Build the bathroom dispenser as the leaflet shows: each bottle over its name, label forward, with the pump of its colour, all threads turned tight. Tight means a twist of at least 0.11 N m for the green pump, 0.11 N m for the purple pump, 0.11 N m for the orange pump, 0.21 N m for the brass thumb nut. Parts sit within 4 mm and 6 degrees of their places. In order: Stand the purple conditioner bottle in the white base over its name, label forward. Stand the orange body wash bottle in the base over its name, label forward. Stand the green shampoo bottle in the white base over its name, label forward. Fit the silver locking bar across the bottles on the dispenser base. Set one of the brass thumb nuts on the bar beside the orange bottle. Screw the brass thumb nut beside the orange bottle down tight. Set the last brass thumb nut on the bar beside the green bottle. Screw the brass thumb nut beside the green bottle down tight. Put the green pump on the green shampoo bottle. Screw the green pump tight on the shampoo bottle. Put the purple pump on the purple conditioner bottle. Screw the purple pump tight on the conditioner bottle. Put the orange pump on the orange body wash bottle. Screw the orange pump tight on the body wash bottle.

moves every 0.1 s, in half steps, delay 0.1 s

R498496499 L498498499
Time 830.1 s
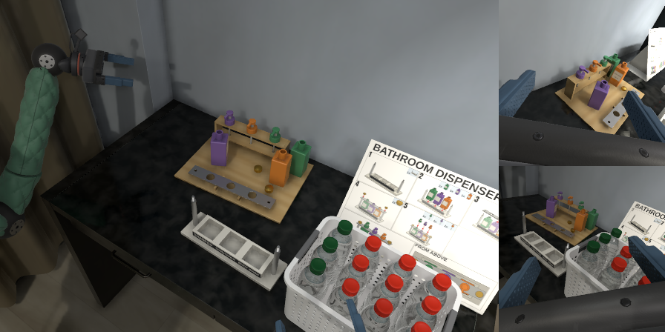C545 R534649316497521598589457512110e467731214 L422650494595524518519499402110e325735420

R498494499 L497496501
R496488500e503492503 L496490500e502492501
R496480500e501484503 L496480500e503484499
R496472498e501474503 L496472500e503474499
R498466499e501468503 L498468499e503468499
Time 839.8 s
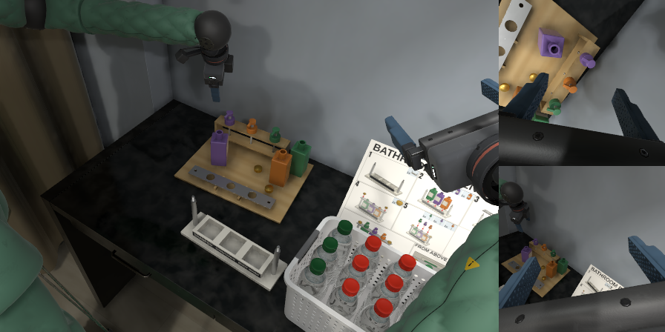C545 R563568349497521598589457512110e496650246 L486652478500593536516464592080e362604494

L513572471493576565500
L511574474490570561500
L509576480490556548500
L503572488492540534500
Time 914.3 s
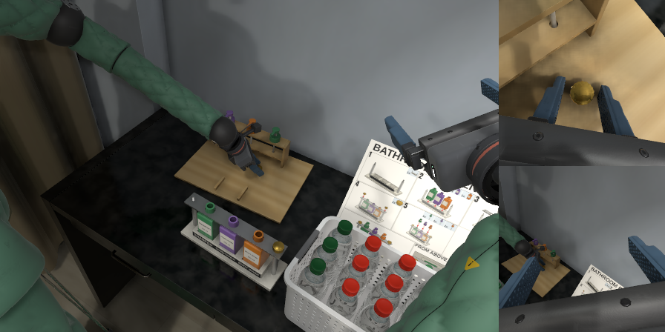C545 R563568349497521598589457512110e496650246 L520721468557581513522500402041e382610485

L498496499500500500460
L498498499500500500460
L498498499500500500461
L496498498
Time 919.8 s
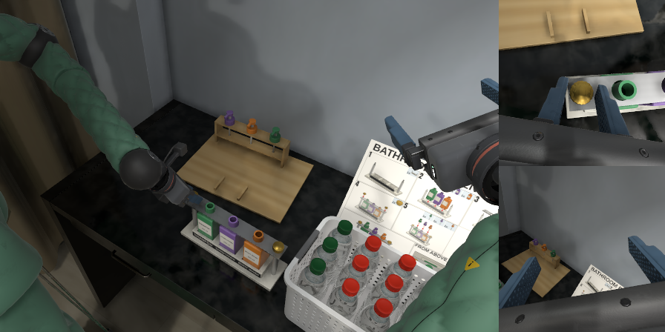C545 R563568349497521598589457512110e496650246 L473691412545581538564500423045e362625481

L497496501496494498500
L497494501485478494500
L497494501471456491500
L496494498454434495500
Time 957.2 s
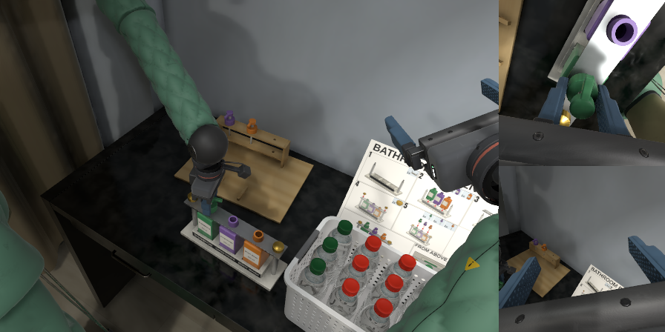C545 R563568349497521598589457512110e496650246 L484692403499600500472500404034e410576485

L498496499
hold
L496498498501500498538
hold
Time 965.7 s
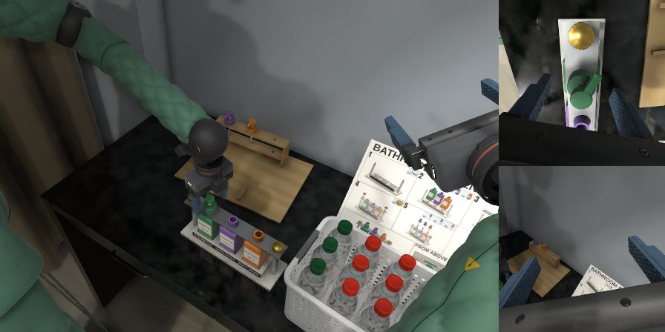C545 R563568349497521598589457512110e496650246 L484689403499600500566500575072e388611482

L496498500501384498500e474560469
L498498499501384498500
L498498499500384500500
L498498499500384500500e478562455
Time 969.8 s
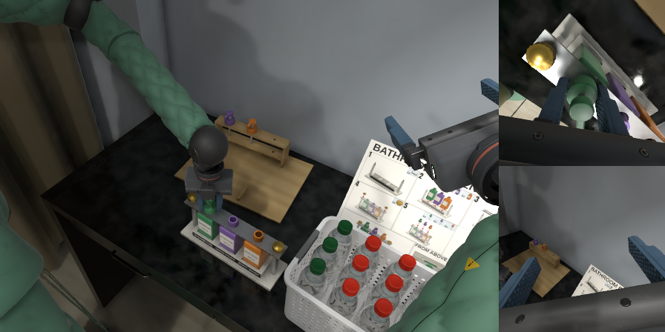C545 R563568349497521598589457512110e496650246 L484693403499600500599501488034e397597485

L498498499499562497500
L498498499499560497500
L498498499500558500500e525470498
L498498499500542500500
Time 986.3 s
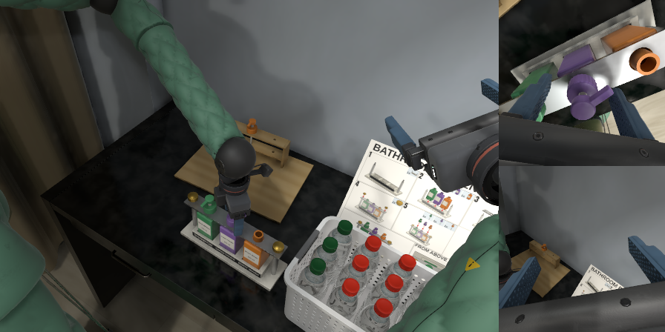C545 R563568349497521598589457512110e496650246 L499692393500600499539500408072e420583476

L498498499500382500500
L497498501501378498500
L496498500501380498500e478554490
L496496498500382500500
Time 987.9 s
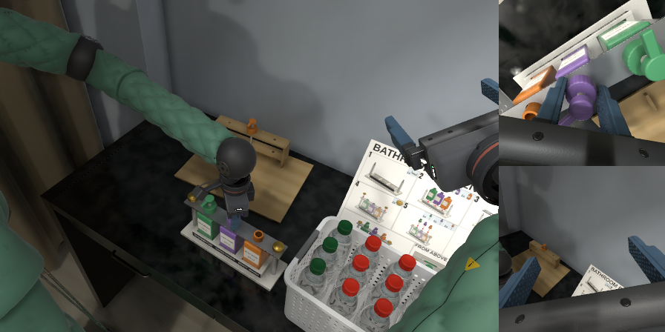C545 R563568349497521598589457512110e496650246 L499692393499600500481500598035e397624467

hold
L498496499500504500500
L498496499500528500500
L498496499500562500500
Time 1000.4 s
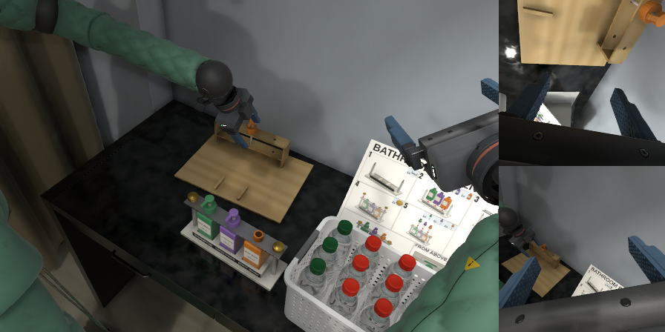C545 R563568349497521598589457512110e496650246 L510668452543588517530468590076e371605491

L503514587454408506500e509538475
L502514584458410512500e527530473
L500518583461410518500e541524472
L499520581465408524500e557518471
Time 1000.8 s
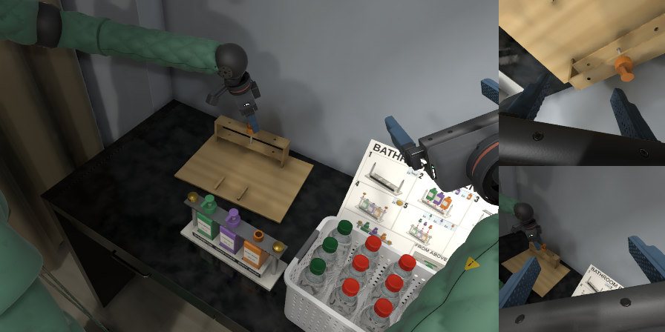C545 R563568349497521598589457512110e496650246 L511672470528595511466499594076e370613487

L498524578470410528500e568510469
L500532574477424527500
L500536570486440522500
L498536549494464515500
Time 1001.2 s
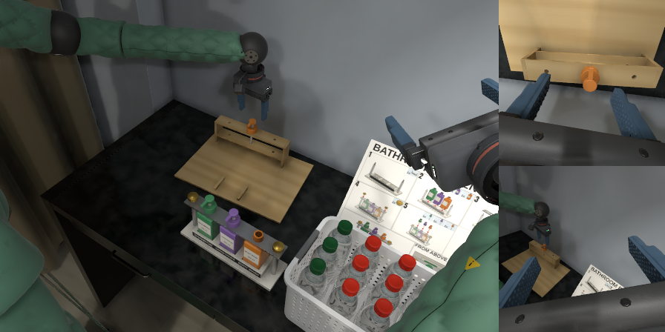C545 R563568349497521598589457512110e496650246 L512678487505600501419503558076e380616482

L497528527499486506500
L498516510502496501500
L497504503
hold
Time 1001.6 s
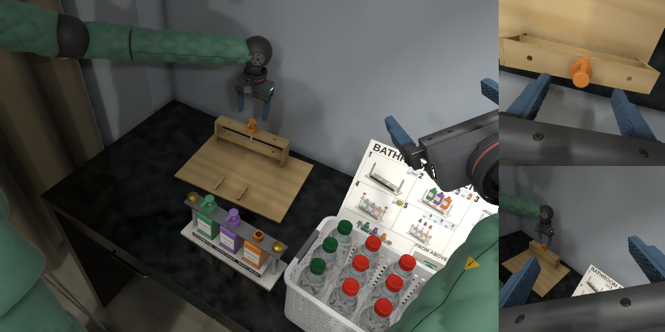C545 R563568349497521598589457512110e496650246 L512684492500600500412500548076e385617479

hold
L498518499500500500476
L498538499
L498554499
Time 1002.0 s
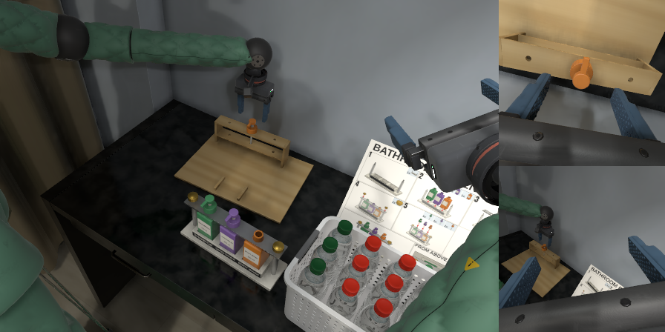C545 R563568349497521598589457512110e496650246 L512687492500600500412500548072e386617478

L498556499
L498550499e524510480
L498534499
L497514501
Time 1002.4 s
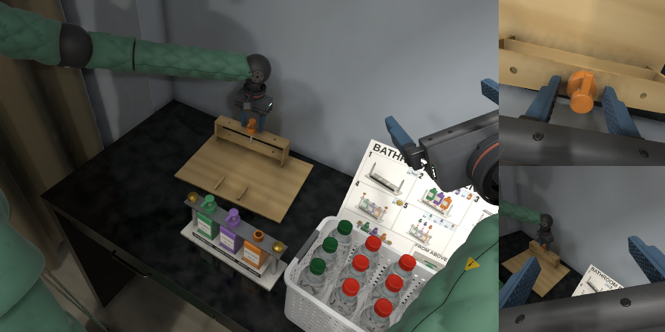C545 R563568349497521598589457512110e496650246 L512698492500600500412500548052e387621475

hold
hold
hold
L496496500500500500460
L496496500500500500460
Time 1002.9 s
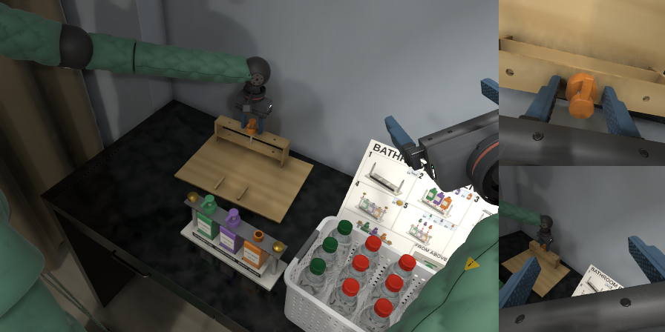C545 R563568349497521598589457512110e496650246 L512699492500600500412500548052e388621474

L498498499500500500460
L498498499500500500465
L498494499
L496482500
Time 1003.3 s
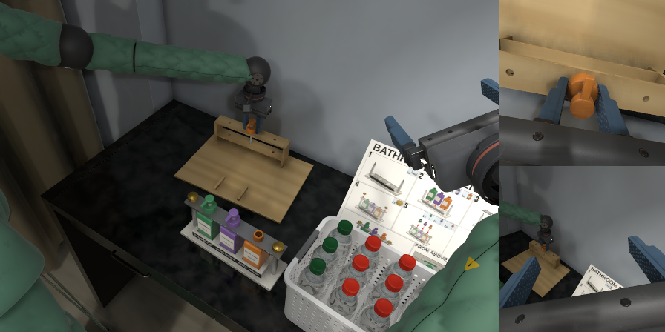C545 R563568349497521598589457512110e496650246 L512699492500600500412500548034e388621474

L498466499
L498440499
L498418499
L497400501e505466522
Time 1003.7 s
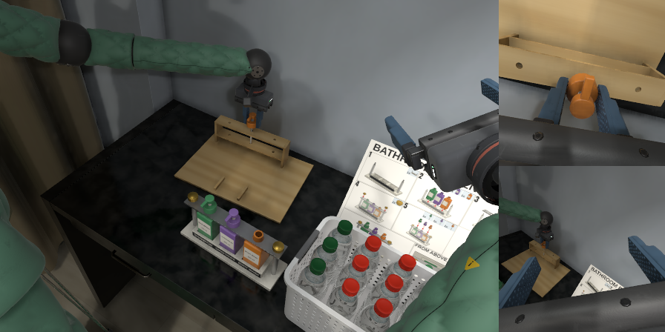C545 R563568349497521598589457512110e496650246 L512691492500600500412500548034e387620476

L497396497e508462521
L497404481e511470516
L500418461e513480506
L499432428500502500500e516492498
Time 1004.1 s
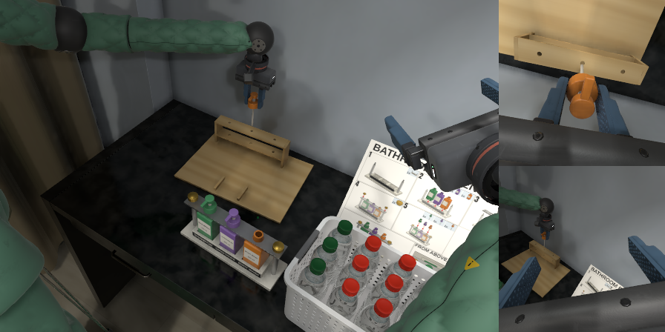C545 R563568349497521598589457512110e496650246 L512671490500600500412500548034e385613482

L500440402
L501452380500504500500
L501462374499504502500
L502470367499504502500
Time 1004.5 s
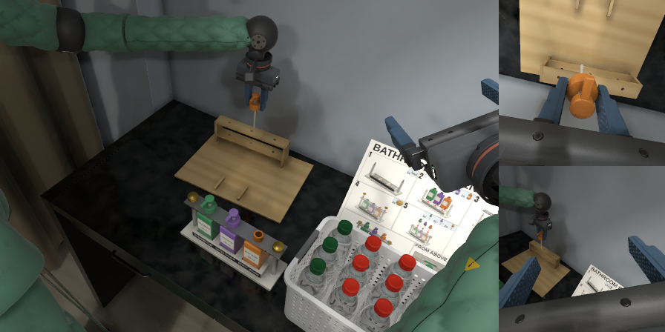C545 R563568349497521598589457512110e496650246 L513660469501600501413500550034e386613481

L501478365e538518469
L500484367498504499500e541518466
L502488367498504499500e544522460
L501492365e547524453
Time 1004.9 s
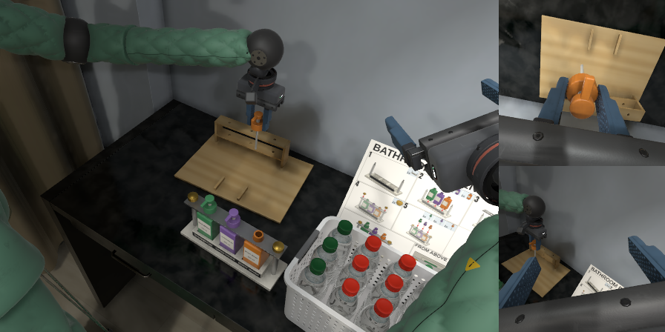C545 R563568349497521598589457512110e496650246 L513656441500600500415500552034e391617475

L501498365500504500500
L502502367
L501508365500504500500
L500514367498504499500
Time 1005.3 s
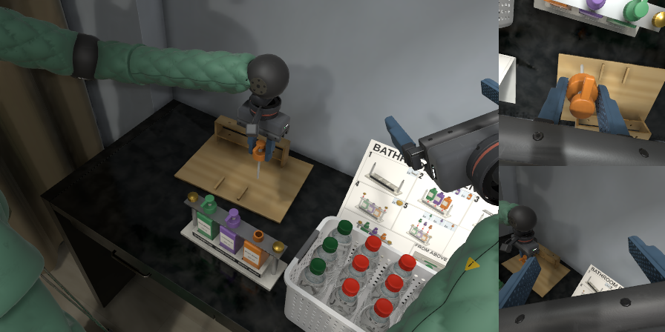C545 R563568349497521598589457512110e496650246 L514656412500600501416500554034e400623466

L499522373e547526438
L500530391500502500500
L499532419500502500500
L498534446
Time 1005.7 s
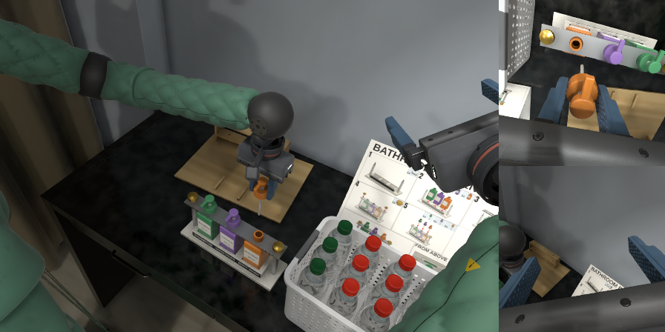C545 R563568349497521598589457512110e496650246 L515662388500600500417500556034e408629454

L498530475
L498518490
L497504497
hold
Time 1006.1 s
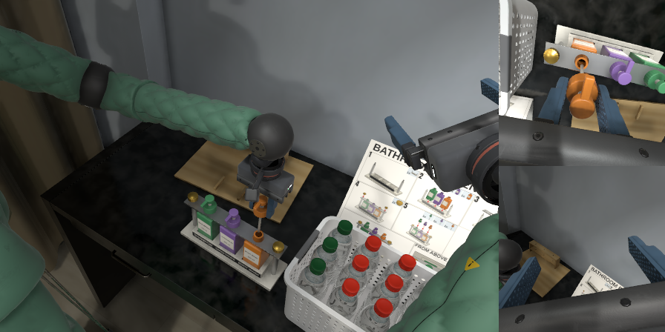C545 R563568349497521598589457512110e496650246 L515668382500600500417500556034e409632449

hold
L498508499
L498524499
L498542499500498500500
L498552499
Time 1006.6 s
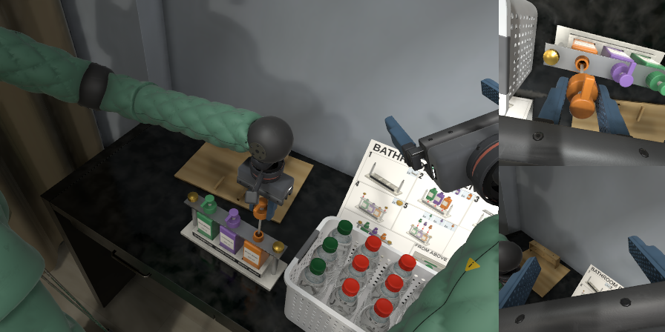C545 R563568349497521598589457512110e496650246 L515670382500600500417500556034e408633448

L496562498e497512488
L496566500
L497554501
L498538499
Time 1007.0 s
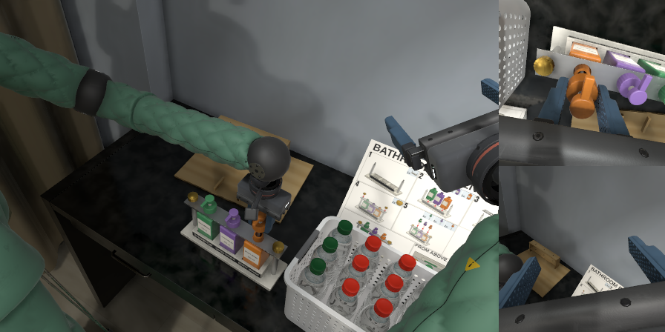C545 R563568349497521598589457512110e496650246 L515683382500600500416500555034e406636446

L498518499
L496504498
hold
hold
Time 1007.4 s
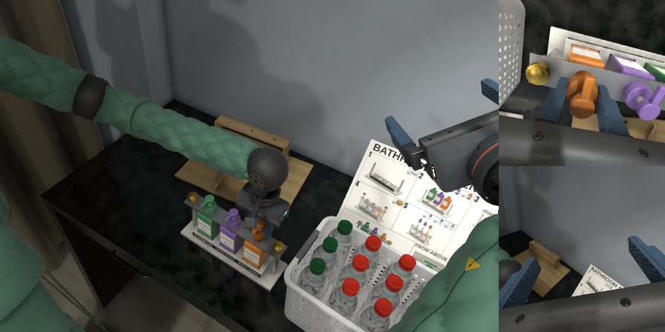C545 R563568349497521598589457512110e496650246 L515689382500600500417500555034e405638445

L497496501
L497500501
L497506501
L497510501
L498508499
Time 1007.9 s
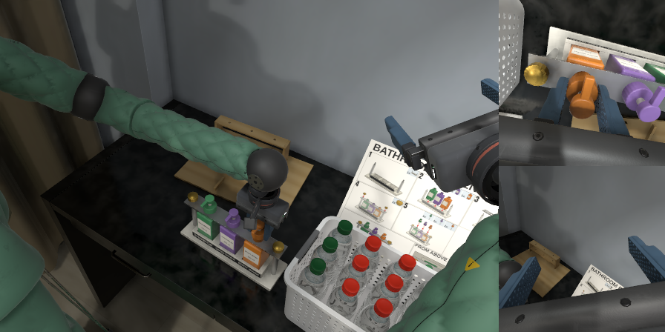C545 R563568349497521598589457512110e496650246 L515690382500600500417500555034e405639445

L498508499
hold
L497496501
hold
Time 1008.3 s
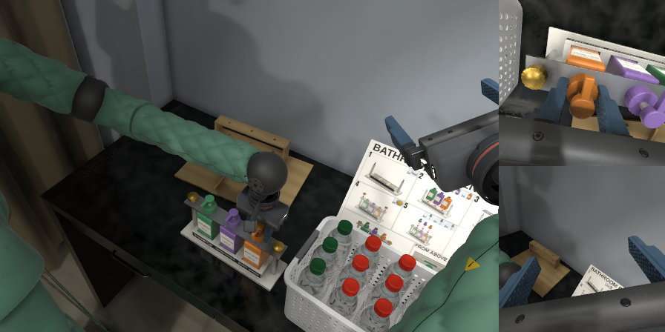C545 R563568349497521598589457512110e496650246 L515692382500600500417500555034e405639444

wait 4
L497496501500506500500
L497496501501532498500
L498496499501564498500
L498498499500592500500
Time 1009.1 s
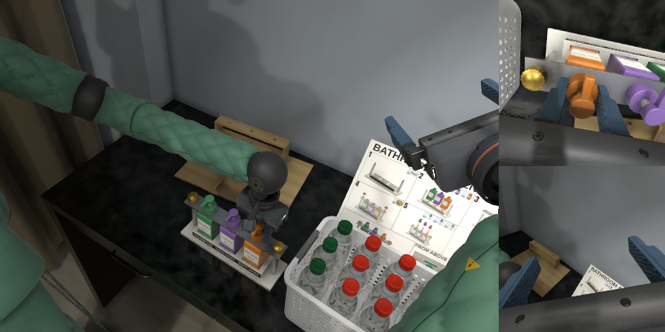C545 R563568349497521598589457512110e496650246 L515692382500600500422500563034e405638445

L498498499500608500500e537442536
L496498498500616500500
L496498498500618500500
L496498498500618500500e535440524
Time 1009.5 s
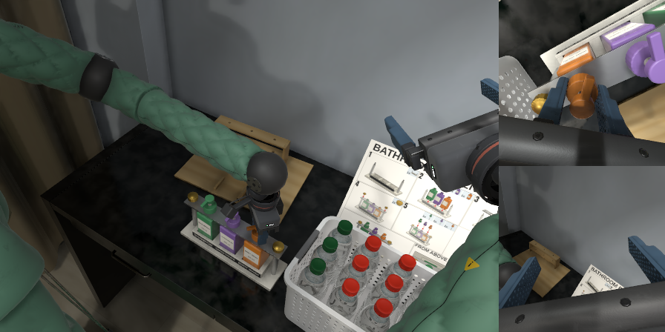C545 R563568349497521598589457512110e496650246 L515692382500600500484500599034e411627453

L496498500500616500500
L496498500500618500500
L496498500500616500500
L496498500500616500500e535446511
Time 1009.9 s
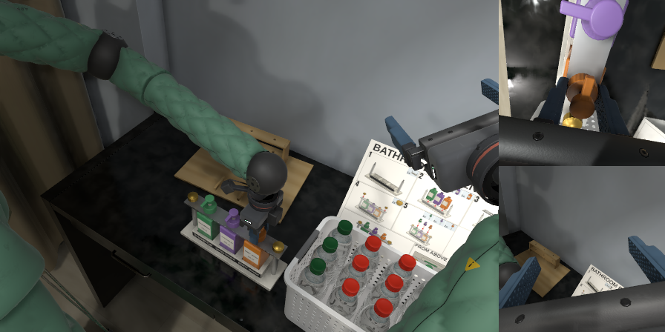C545 R563568349497521598589457512110e496650246 L515692382500600500565500576034e416615459

L496498500500618500500
L497498501500618500500
L497498501500618500500
L497498501500614500500e531454499
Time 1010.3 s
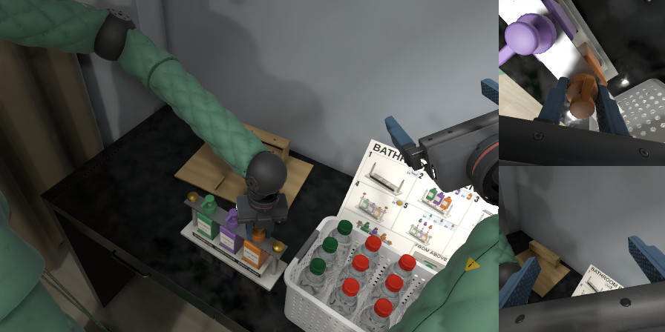C545 R563568349497521598589457512110e496650246 L515692382500600499600500501034e422604462

L497498501500616500500
L497498501500616500500
L497498501500616500500e529460493
L497498501501618498500
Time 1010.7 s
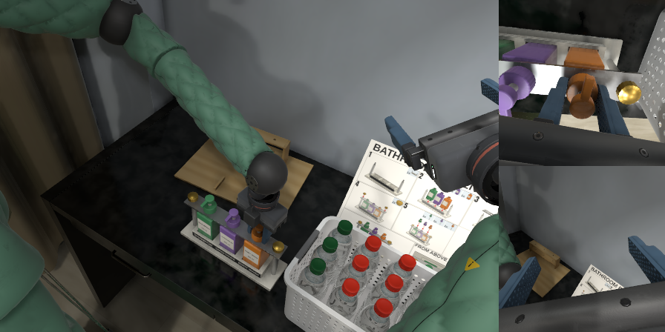C545 R563568349497521598589457512110e496650246 L515692382499600499568500426034e427594463

L497498501500614500500
L499498502500602500500
L499498502500584500500e520476489
L498498499501550498500
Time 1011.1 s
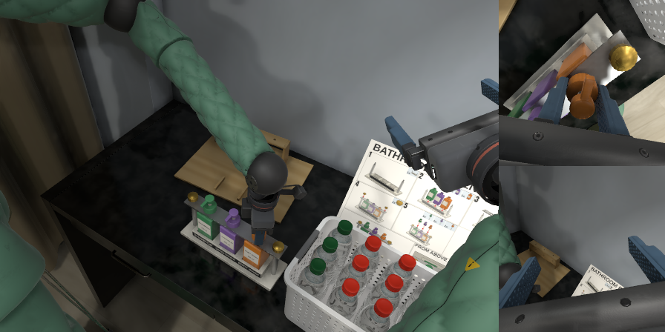C545 R563568349497521598589457512110e496650246 L515692382499600500493500400034e431586463

L498498499501518498500
hold
hold
L498498499500498500538
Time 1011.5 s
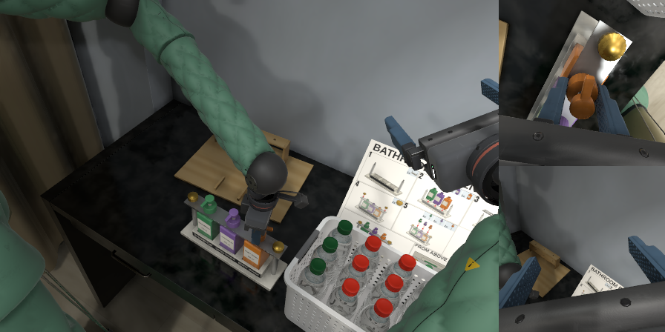C545 R563568349497521598589457512110e496650246 L515692382499600500471499404034e433584463

hold
hold
hold
hold
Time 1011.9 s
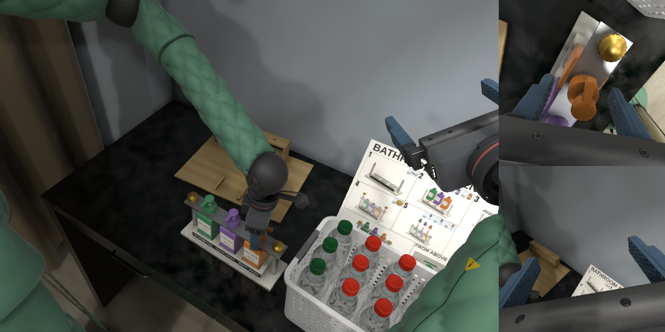C545 R563568349497521598589457512110e496650246 L515692382499600500471499404073e433584463

hold
L496494500501496498500
L497480501501468498500
L498468499500434500500
L498476499500408500500
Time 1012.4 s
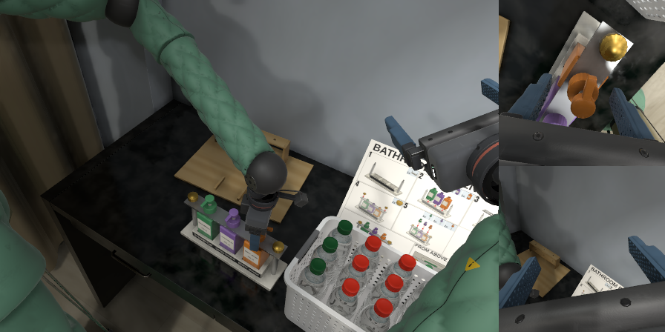C545 R563568349497521598589457512110e496650246 L515691382500600500480500402072e432584463

L496490498500392500500e492532494
L496498500502384501500
L498496499500386500500
L496498500500386500500
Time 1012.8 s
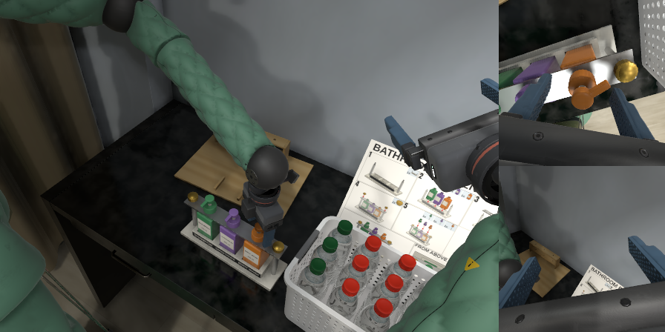C545 R563568349497521598589457512110e496650246 L515688382500600500551500414072e429589464

L497498501500388500500e485546489
L498508499500384500500
L498524499502382501500
L496524498502380501500e480564476
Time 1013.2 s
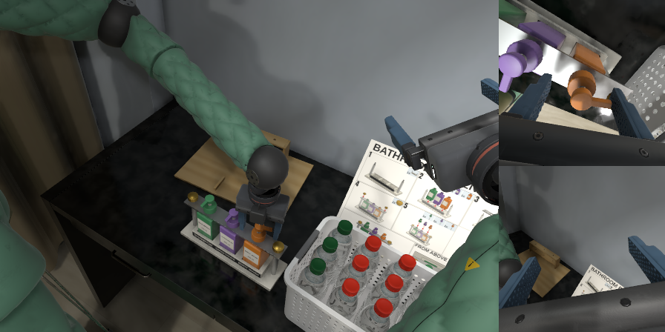C545 R563568349497521598589457512110e496650246 L515689382500600499598500480072e424599464

L498510499500378500500e479556478
L497498501501378498500
L497498501501382498500
L496498498500380500500
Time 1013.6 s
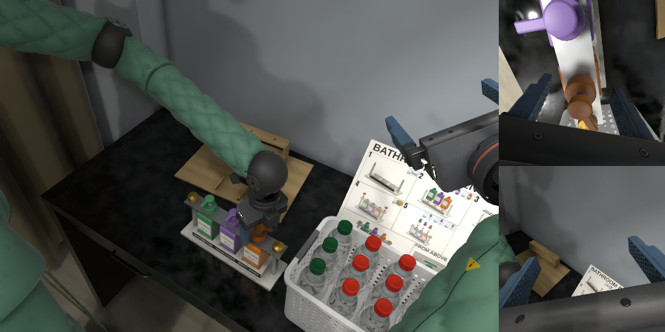C545 R563568349497521598589457512110e496650246 L515692382500600499578501563072e418611460

L498498499500380500500e481556468
L498498499502392501500
L498498499500406500460
L496498498500438500460
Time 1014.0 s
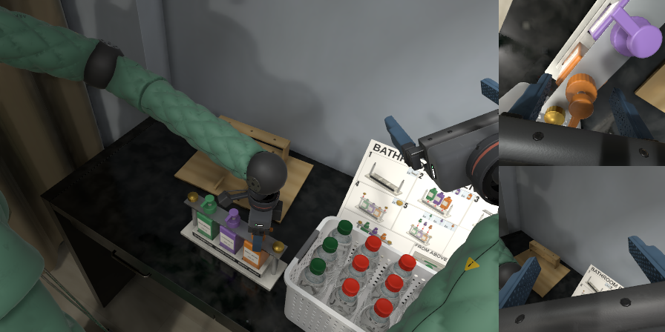C545 R563568349497521598589457512110e496650246 L515692382500600500505500600072e412623455

L496498500501474498460
L497496501501494498460
L497498501500500500461
hold
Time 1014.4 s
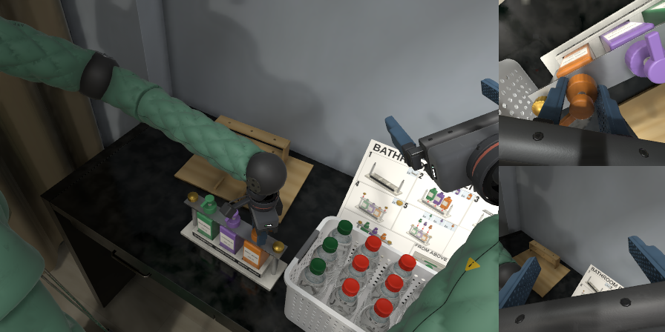C545 R563568349497521598589457512110e496650246 L515692382500600500477500597035e410628453

hold
L497498501501524498500
L497498501501556498500e525466513
L497498501500584500500
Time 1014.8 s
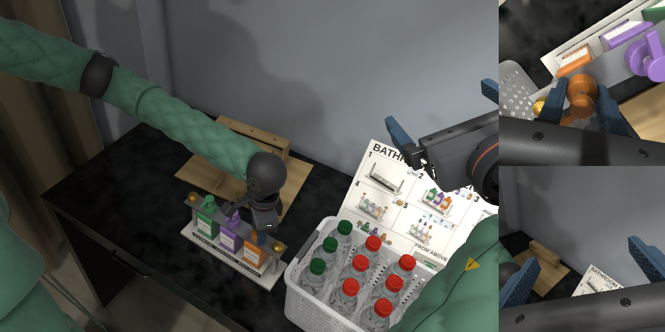C545 R563568349497521598589457512110e496650246 L515692382500600500483500599034e410627453

L497498501500604500500
L497498501500614500500
L497498501500616500500e537442514
L497498501501618498500
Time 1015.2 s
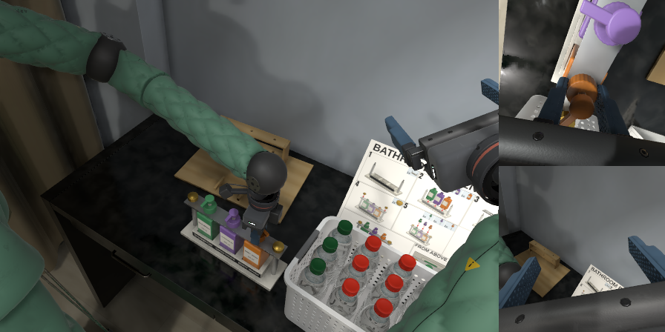C545 R563568349497521598589457512110e496650246 L515692382500600499550501586034e415617458

L498498499501616498500
L498498499503616499500
L498498499503618499500e537448501
L497498501500616500500
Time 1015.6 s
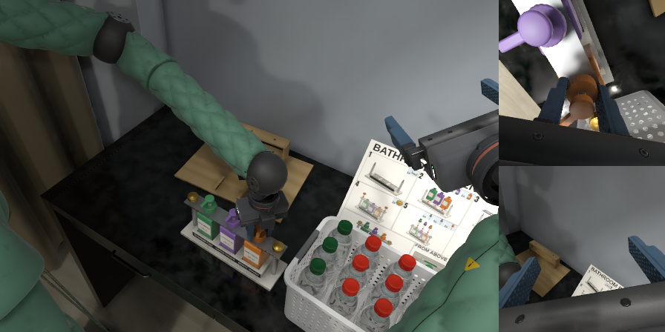C545 R563568349497521598589457512110e496650246 L515692382500600500598501519034e422606462

L497498501500616500500
L497498501500616500500
L498498499500618500500e531456494
L498498499500616500500
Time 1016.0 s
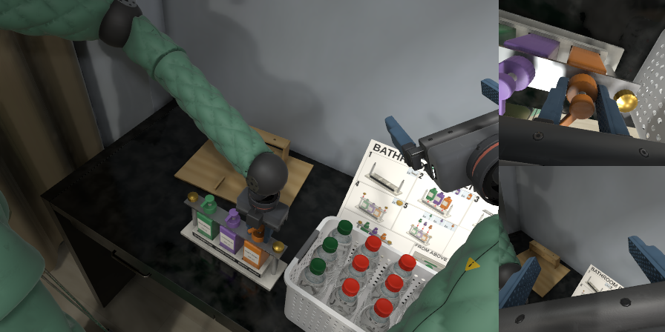C545 R563568349497521598589457512110e496650246 L515692382499600500580501440034e427596463

L498498499500618500500
L497498501498616499500e524466491
L497498501500614500500
L496498498501606498500
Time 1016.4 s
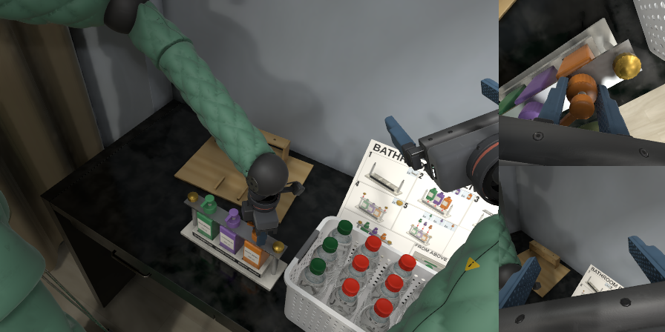C545 R563568349497521598589457512110e496650246 L515692382499600500508500400034e431587463

L496498498501592498500
L497498501500558500500
L497498501500526500500
Le509500491
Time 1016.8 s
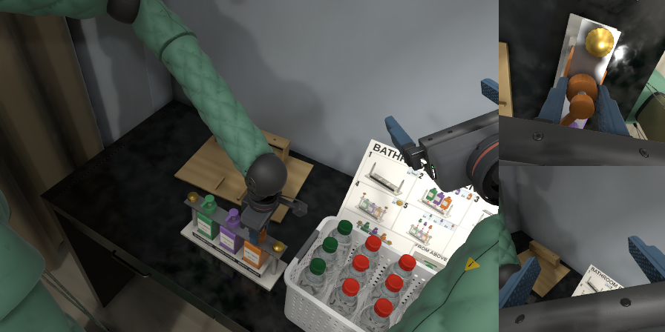C545 R563568349497521598589457512110e496650246 L515693382500600500447500415034e434581462

hold
hold
L498498499500500500538
hold
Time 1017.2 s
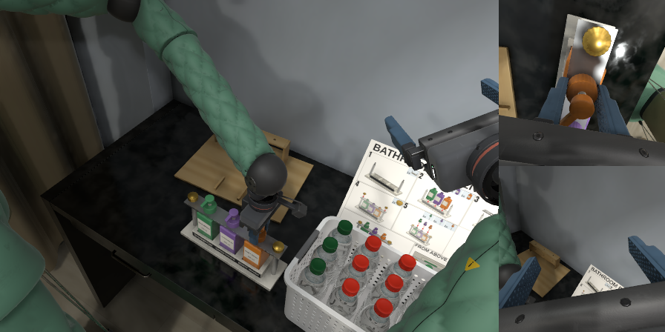C545 R563568349497521598589457512110e496650246 L515693382500600500445500417034e435581462

hold
hold
L496496500500498500500
L496496500500476500500
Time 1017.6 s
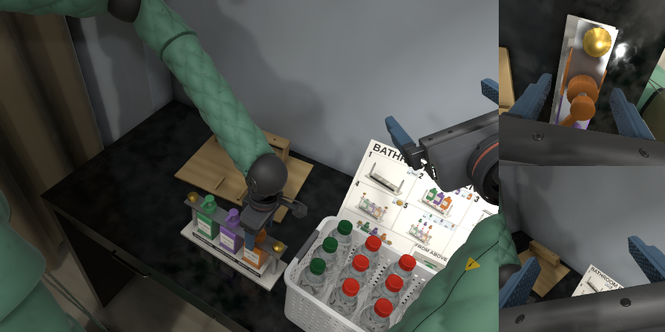C545 R563568349497521598589457512110e496650246 L515693382500600500445500417072e435581462

L498496499500446500500
L498486499500416500500
L497472501500396500500e490518502
L496472500501386498500
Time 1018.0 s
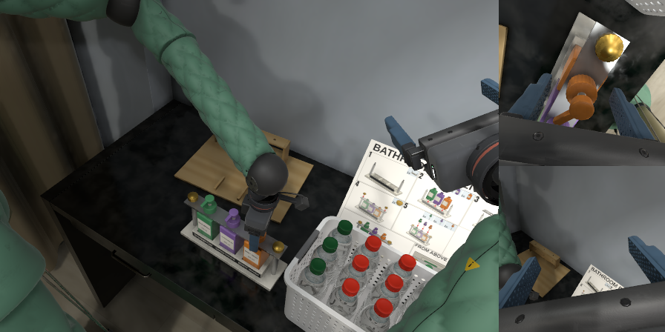C545 R563568349497521598589457512110e496650246 L515692382499600500476500403072e433584463

L496484498503386499500
L496496498500384500500
L498498499500386500500e486544492
L497498501500384500500
